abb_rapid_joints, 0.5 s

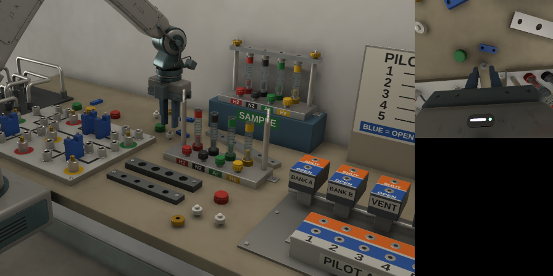R joints 5 34 -13 99 10 48 -23, 567 -132 902, 0 0 -100, 0 -100 0, 24. Torso joints 490. Base. Camera -357 -849 1369, 77 49 -40, 55 -83 3
MoveAbsJ [4.9,34.3,-13.1,99.2,10.0,47.7,-22.6], vmax, fine, tool0;
g_MoveTo 24.4;
Set_torso [490.2];
Set_base [0.0,0.0,0.0];

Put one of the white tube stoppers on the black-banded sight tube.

MoveAbsJ [5.1,35.0,-12.9,99.7,10.2,46.2,-22.9], vmax, fine, tool0;
Set_base [0.1,0.0,0.0];
